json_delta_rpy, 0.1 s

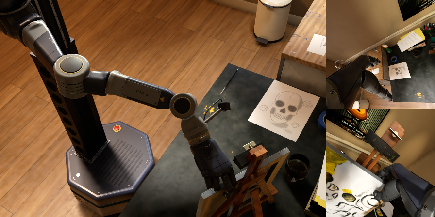R 813 -285 1166, 26 -17 -95, 83 -46 31, 36, tips 15 19 125, 24 70 126, 7 71 126, -10 40 66, -22 39 59. L 589 268 1383, 0 0 -100, -95 -31 0, 96, tips 15 12 123, 21 -106 124, 4 -106 125, -13 -107 122, -28 -104 102. Camera 982 -723 2067, -38 50 -78, 84 53 -7

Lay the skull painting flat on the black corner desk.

{"right": {"grip": 0.27, "thumb": {"thumb_x": 0.0, "thumb_y": 1.7, "thumb_z": 0.0}, "index": {"index_x": 0.0, "index_y": -2.1, "index_z": 0.0}, "middle": {"middle_x": 0.0, "middle_y": -1.8, "middle_z": 0.0}}}
